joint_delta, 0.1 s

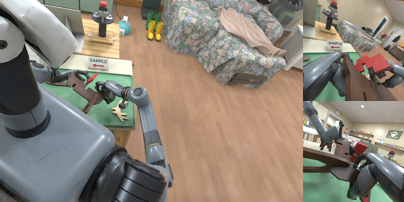R joints 27 15 -41 75 -89 53 124, 452 149 112, -21 48 -85, 25 87 42, 20, tips 15 20 108, 26 73 108, 6 40 68, -13 38 63. L joints -24 68 -23 113 -25 7 150, 444 234 123, 19 -86 -48, -94 -30 17, 19, tips 16 -20 107, 26 -74 108, 6 -37 71, -13 -36 65. Torso joints 707. Base. Camera -33 -210 872, 63 14 -77, 48 -84 24

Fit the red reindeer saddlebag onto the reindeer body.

R500500500500501500500485t504516495i499484494m500500500r500500500 L501488486508493485491485t503484495i499516494m500499499r500499499
